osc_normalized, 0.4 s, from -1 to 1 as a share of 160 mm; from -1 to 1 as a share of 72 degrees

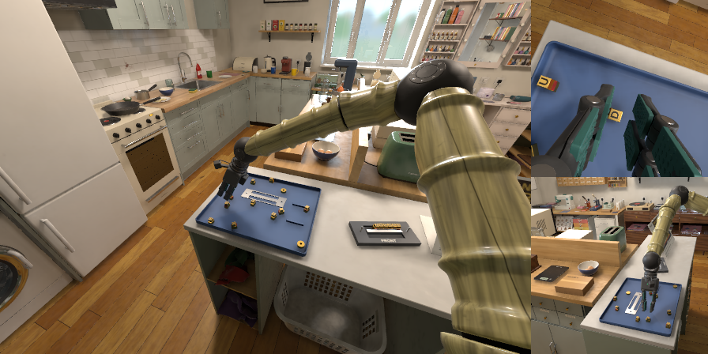R 778 156 970, 14 42 -90, 95 -32 -1, 24. Base. Camera 138 -1 1506, 81 0 -59, -1 -100 0

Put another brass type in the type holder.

[0.022, 0.084, -0.083, 0.000, -0.004, -0.009, 0.58, 0.000, 0.000, 0.000]
